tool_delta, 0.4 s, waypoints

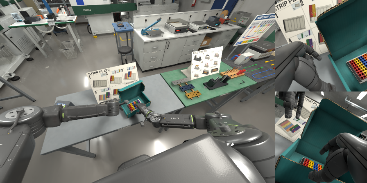R -12 634 350, -47 82 33, -34 -51 79, 28, tips 13 11 105, 13 68 106, 5 36 62, -8 34 55, -18 33 50. L -129 577 345, 25 96 15, 56 -1 -83, 42, tips 13 -2 105, 12 -76 105, 5 -36 62, -8 -33 56, -18 -33 50. Base. Head -19 50. Camera 728, 0 77 64, 100 0 0

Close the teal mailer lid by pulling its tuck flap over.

R504552432510507504499t500500500i500499500m500500499r500500500l500500500 L504502561501509499493t500495500i500506500r500500500l500500500 B500500500 E500500
